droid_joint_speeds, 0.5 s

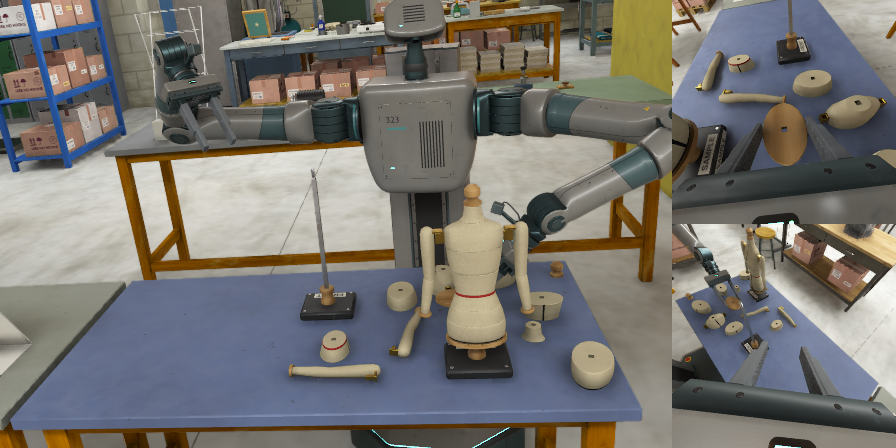R joints 89 87 -45 116 -59 87 -11, 453 -405 432, 43 51 -74, 77 -64 0, 59. L joints 93 60 -121 129 -89 23 -24, 461 130 61, 10 -71 -70, -99 -13 0, 79. Torso joints 589. Base. Camera 1790 232 759, -90 -26 -36, -23 97 -10

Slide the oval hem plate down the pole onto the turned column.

[0.00, 0.00, 0.00, 0.00, 0.00, 0.00, 0.00, 0.54, 0.42, -0.20, 0.21, 0.16, 0.13, 0.20, 0.54, 0.47, -0.001, 0.000, 0.000, 0.000]
